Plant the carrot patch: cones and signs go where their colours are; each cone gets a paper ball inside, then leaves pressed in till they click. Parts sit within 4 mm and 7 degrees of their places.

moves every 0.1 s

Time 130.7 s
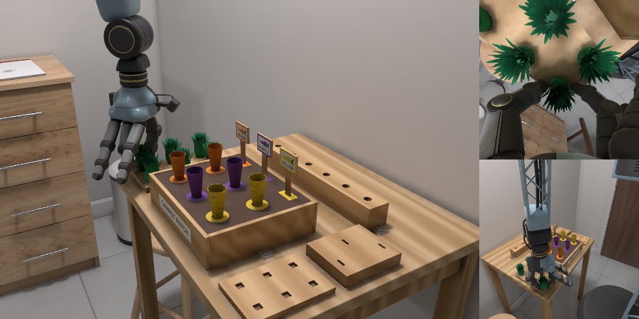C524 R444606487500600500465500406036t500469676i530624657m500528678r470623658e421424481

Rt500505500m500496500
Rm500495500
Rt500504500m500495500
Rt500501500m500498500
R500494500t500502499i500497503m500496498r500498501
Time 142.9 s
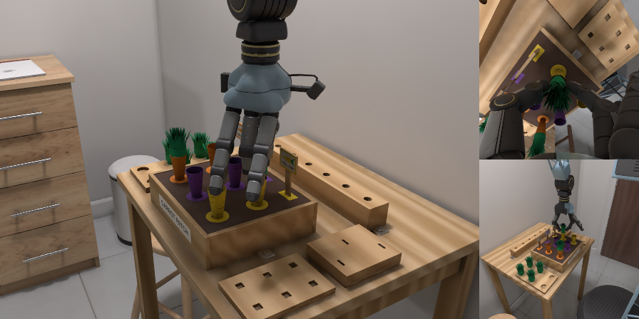C524 R509581424500600500465499406026t500472676i530618663m500521678r470614666e474409466

R500507500t500501500m500499500
R500503499t500499500m500501500
R500501500
Rt500498500m500501500
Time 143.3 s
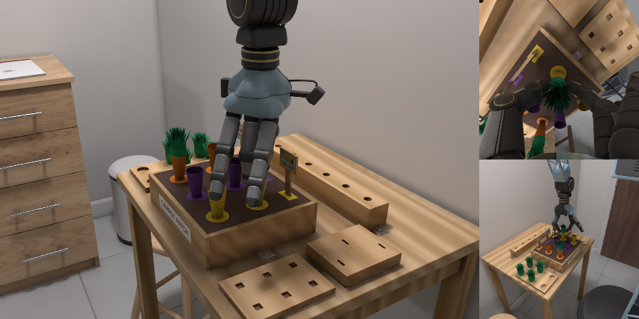C524 R509582424500600500465500406027t500471676i530618663m500522678r470614666e474412467

Rt500498500m500501500
Rt500496500m500503500
Rt500493500i500502498m500509500r500503497
Ri500504496m500509500r500507494
Rt500496500i500505496r500509493
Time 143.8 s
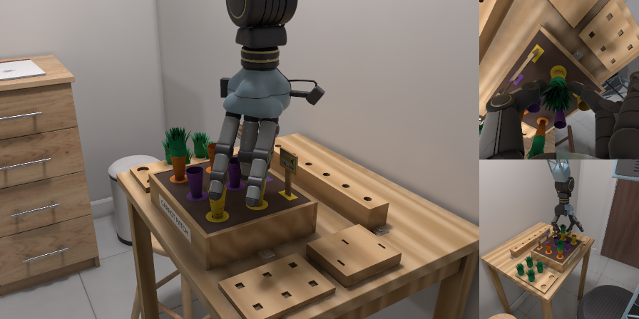C524 R509582424500600500465500406040t500466676i530619662m500529678r470616664e474412467

Rt500499500i500505496m500504500r500508494
Rt500501500
Ri500501499r500502498
hold
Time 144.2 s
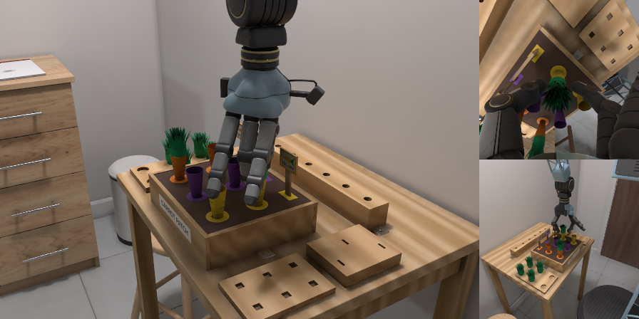C524 R509582424500600500465500406044t500465676i530624658m500532678r470623658e474412467

hold
R500496499t500498500i500502498m500502500r500503497
R500492499t500499500
R500490500t500495500m500505500
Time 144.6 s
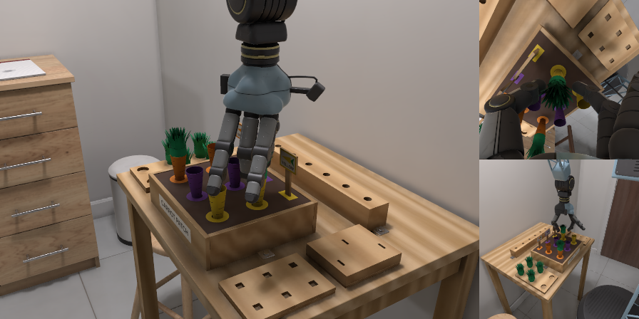C524 R509580424500600500465500406047t500464676i530622659m500534678r470622659e474410467

R500491500t500499500m500501500
R500493500500499500500t500496500m500504500
R500493500t500499500m500501500
R500492500t500495500m500504500
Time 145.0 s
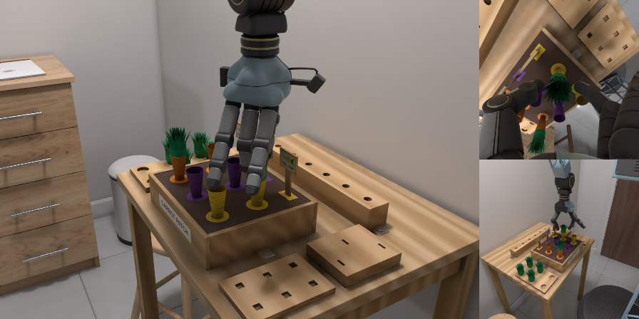C524 R509577424500600500466500406053t500461676i530622659m500537678r470622659e473407465

R500490500t500499500m500501500
R500485499t500495500m500504500
R500477500t500499500m500501500
R499465501t500496500m500504500
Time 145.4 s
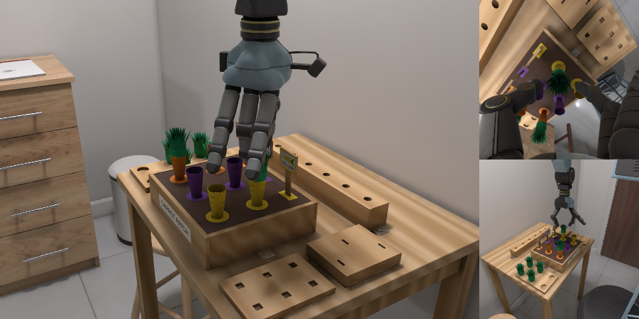C524 R509570424500600500466500406058t500458676i530622659m500540678r470622659e472400463

R497454504e487450478
R493449510m500502500e478443475
R489449517e470445475
R482456527e462454481
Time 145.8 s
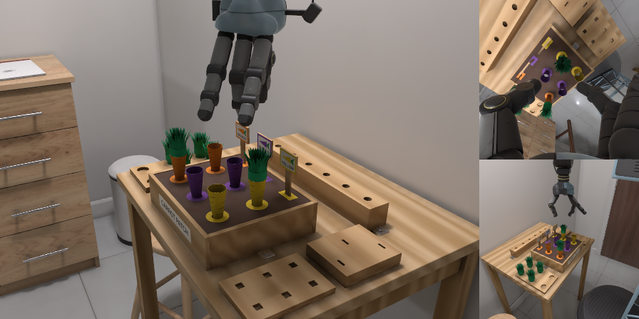C524 R505550429500600500466500406062t500456676i530622659m500542678r470623659e464379453

R477464535e454466490
R472477541e450480500
R470487545e451492507
R468498547e455502512
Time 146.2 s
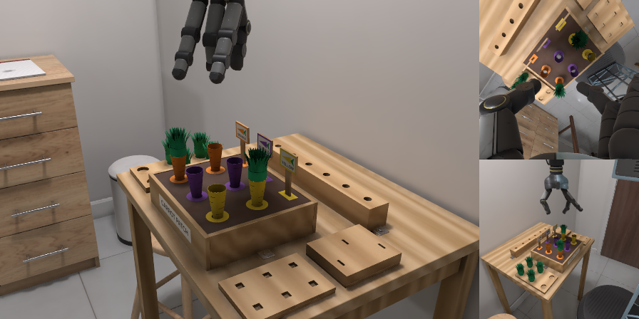C524 R494541445500600500466500406062t500456676i530622659m500542678r470623659e445369452

R469506548e460509514
R469514546e465515516
R470518545e469519517
R471523543e473522518
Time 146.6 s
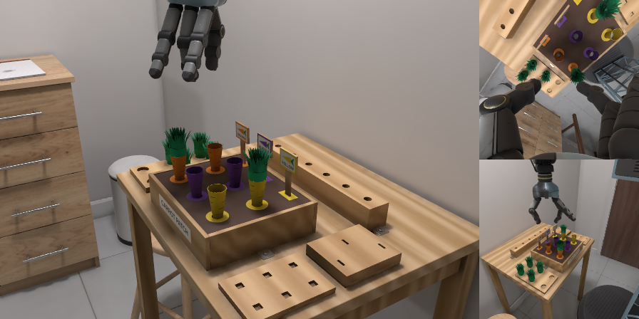C524 R482547464500600499466499406062t500456676i530622659m500542678r470623659e430374458

R472526542e476525518
R473530540e479529519
R474533537e482531519
R476537535e485534519
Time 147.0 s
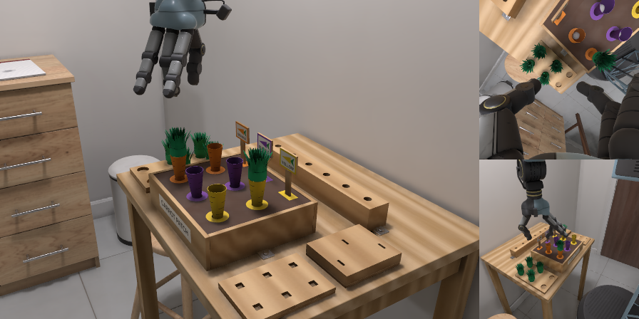C524 R471559480500600499466499406062t500456676i530622659m500542678r470623659e420386466

R478540533e488537519
R480543530e491539518
R482546526e494540517
R486547521e498541516
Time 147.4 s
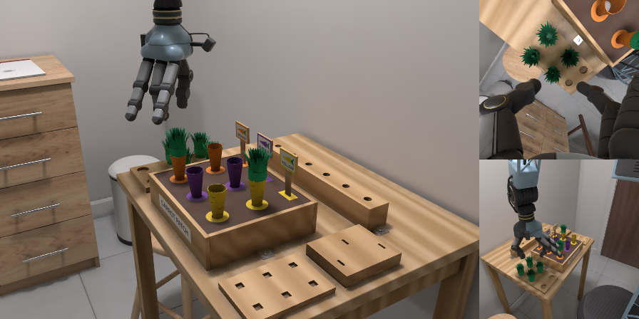C524 R463577492500600499466499406062t500456676i530622659m500542678r470623659e415403474

R489544516
R494535510
R497524505
R499512502
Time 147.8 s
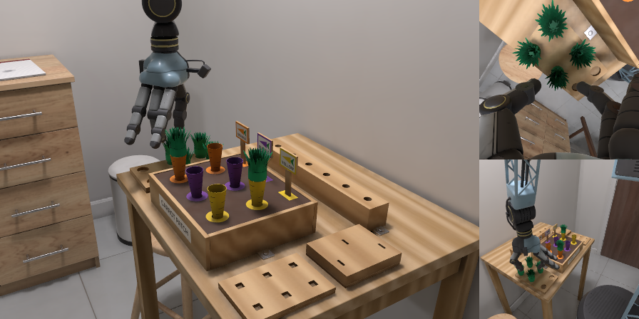C524 R461590495500600499466499406062t500456676i530622659m500542678r470623659e415416478

hold
hold
hold
hold
hold
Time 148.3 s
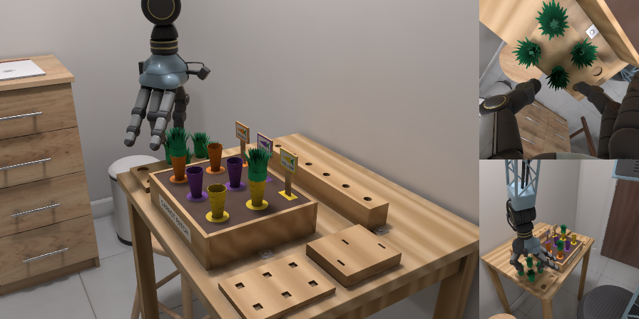C524 R460591496500600500466500406062t500456676i530622659m500542678r470623659e415417478

R501510500
R501520500m500499500r500502498
R501523499t500503500i500501499m500496499r500500499
R500517500t500501500i500503497m500498500r500502498
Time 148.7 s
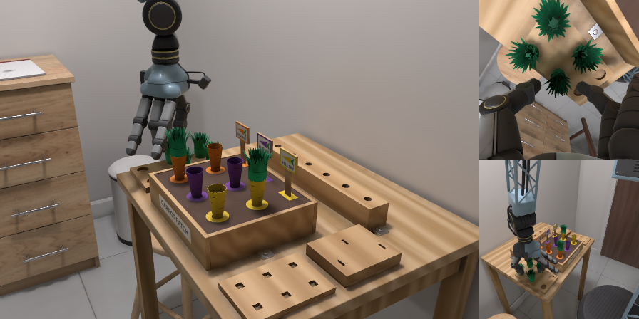C524 R461597496500600500466500406062t500456676i530622659m500541678r470622660e417422480

R499511499t500501500i500503498m500498500
R500508499t500503500i500501499m500496500r500503498
R501506500i500503497m500497500r500504496
R500506500t500502500i500501499
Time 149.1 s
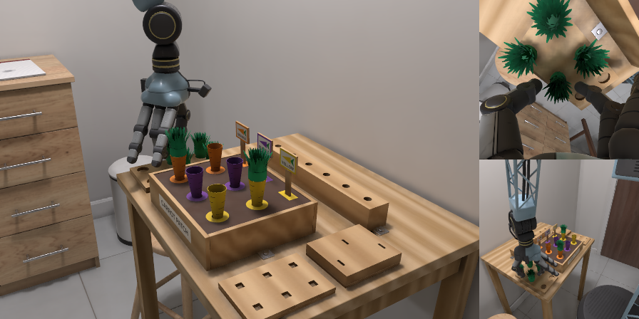C524 R461601496500600500466500406056t500458676i530623659m500537678r470622660e419425481

R500505500t500503499i500497503m500496499r500499500
R500505500t500503500i500501499m500497500r500502498
R500505500t500505500m500496500
R500505499m500496500
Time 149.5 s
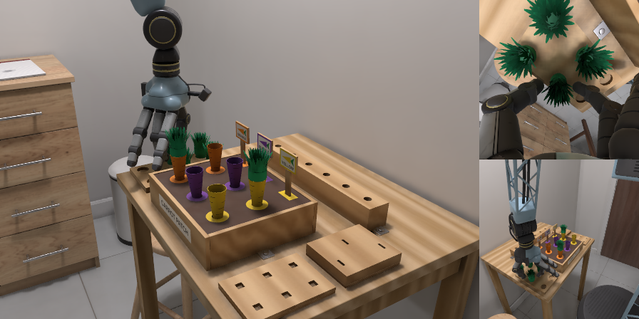C524 R461603496500600500466500406049t500461676i530623658m500534678r470624658e419427481

R500506499t500505500
R500506500t500505500m500496500
R500505500t500505500m500496500
R500503500t500505500m500496500
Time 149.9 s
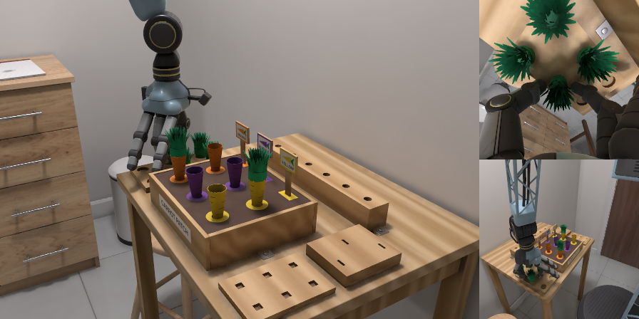C524 R461605496500600500466500406040t500467676i530625657m500530678r470624657e420429481

Rt500505500m500496500
Rt500505500m500496500
Rt500505500m500496500
Rt500504500m500496500
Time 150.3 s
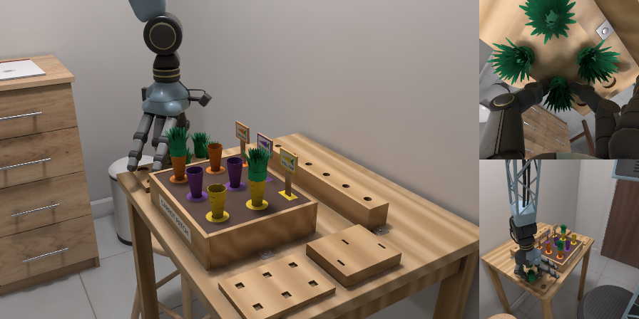C524 R461606496500600500466500406030t500472676i530625657m500526678r470624657e420430481

Rt500499500m500501500
Rt500501499i500497503m500497499r500497503
Ri500494505r500495504
R500494499t500503499i500493506m500496499r500494505
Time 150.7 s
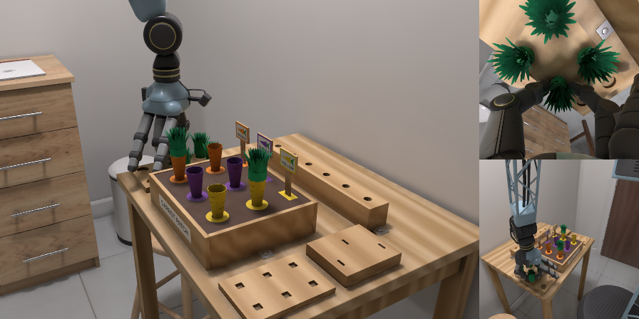C524 R461606496500600500466500406029t500473675i530621660m500525678r470621660e420430481

R500485499500501500500r500493506
R501471498500502500500i500495504r500495504
R503458496500504500500t500502500i500495503r500495504
R506450492500507500500r500496503
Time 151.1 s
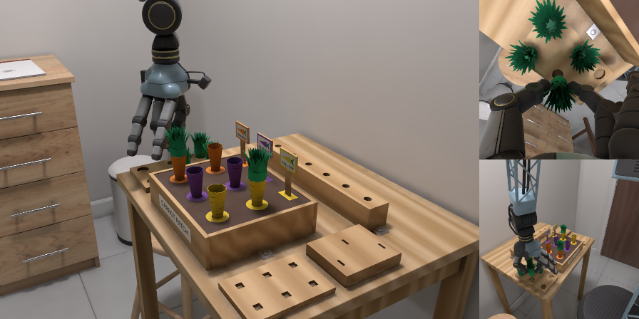C524 R461593495500600500462500407028t500473675i530614665m500524678r470615665e418420480

R510448486500509500500i500497502
R513450481500510500500e494457486
R517452477499511500500e497460485
R519455473499511500500e502461484
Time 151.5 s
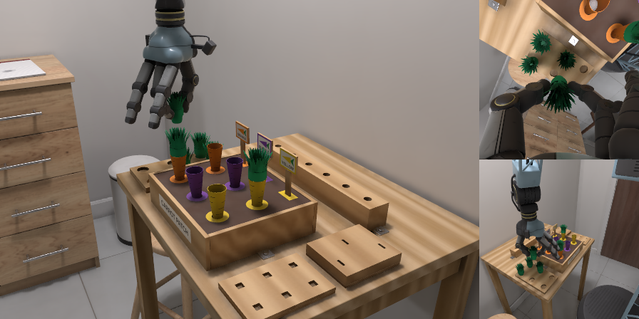C524 R467573487500600501450500414028t500473676i530613666m500524678r470613666e417402474

R522459469499512500500e508464484
R525463465500513500500e512468485
R526468462499513500500e515472486
R528474460499513500500e520476487
